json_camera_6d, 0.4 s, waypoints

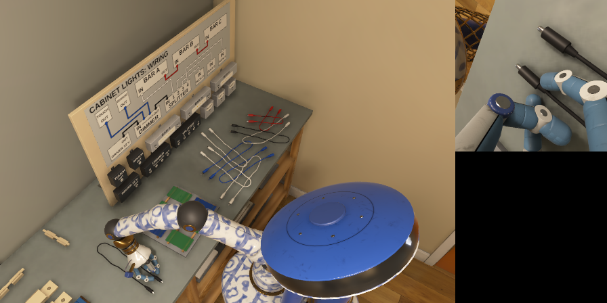R -273 469 1367, 48 78 40, -68 4 74, 27, tips 0 28 101, 15 11 146, -14 11 146. Base. Camera 1360, 0 -65 -76
{"arm": {"position": [-0.273, 0.469, 1.367], "rotation": [-0.556, 0.629, -0.544, -0.676, 0.038, 0.736], "gripper": 0.027, "thumb": [0.000, 0.028, 0.101], "index": [0.015, 0.011, 0.146], "middle": [-0.014, 0.011, 0.146]}, "base": [0.000, 0.000, 0.000]}

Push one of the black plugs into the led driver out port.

{"arm": {"position": [-0.274, 0.472, 1.372], "rotation": [-0.566, 0.623, -0.539, -0.673, 0.028, 0.739], "gripper": 0.001, "thumb": [0.000, 0.028, 0.102], "index": [0.002, 0.001, 0.140], "middle": [-0.001, 0.000, 0.139]}, "base": [0.000, 0.001, 0.000]}
